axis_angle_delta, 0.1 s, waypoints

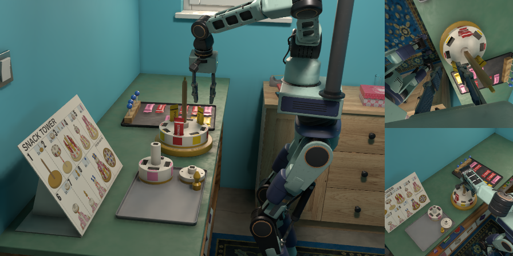R 373 156 977, 2 -26 -97, 100 7 1, 45. Base. Camera 26 1716 1518, 22 -90 -39, -97 -25 2

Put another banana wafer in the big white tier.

position: -0.4 -6.3 -1.0; rotation: 0.99 0.11 0.09 15.8
base: 0.0 0.1 0.0
